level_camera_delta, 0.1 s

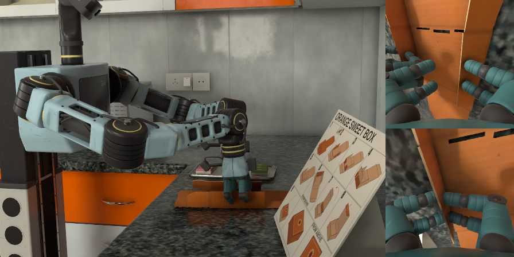R 113 416 1269, 10 99 -3, 24 0 97, 0, tips 19 -15 107, 19 -2 101, -19 4 107, -19 -8 107. L 102 387 1383, -4 87 -50, 6 50 87, 37, tips 19 27 111, 19 -26 111, -19 -26 110, -19 27 112. Base. Camera 1283, 0 16 99, 100 2 0

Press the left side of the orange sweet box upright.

R500500500500500500500t500503499i500493488m500489491r500510493 L500497504504500500501t500499500i500500500m500500500r500500499
